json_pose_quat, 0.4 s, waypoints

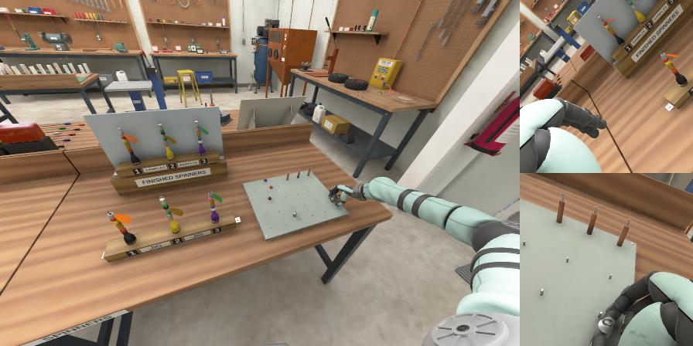R 507 -517 -2, 7 42 -91, 98 -18 0, 3, tips 15 27 90, 16 47 92, 6 37 58. L 307 400 318, 0 0 -100, -100 0 0, 81, tips 13 10 103, 18 -89 104, 3 -90 105. Base. Head -20 32. Camera 152 -31 550, 72 -29 -63, -34 -94 5
{"right": {"position": [0.507, -0.517, -0.002], "rotation": [0.140, -0.751, -0.624, -0.166], "gripper": 0.003, "thumb": [0.015, 0.027, 0.090], "index": [0.016, 0.047, 0.092], "middle": [0.006, 0.037, 0.058]}, "left": {"position": [0.307, 0.400, 0.318], "rotation": [0.001, 0.707, -0.707, 0.000], "gripper": 0.081, "thumb": [0.013, 0.010, 0.103], "index": [0.018, -0.089, 0.104], "middle": [0.003, -0.090, 0.105]}, "base": [0.000, 0.000, 0.000], "head": [-0.352, 0.551]}

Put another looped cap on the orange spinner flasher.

{"right": {"position": [0.507, -0.517, 0.012], "gripper": 0.000, "thumb": [0.016, 0.031, 0.088], "index": [0.016, 0.043, 0.090], "middle": [0.006, 0.037, 0.055]}, "left": {"position": [0.308, 0.400, 0.318]}}
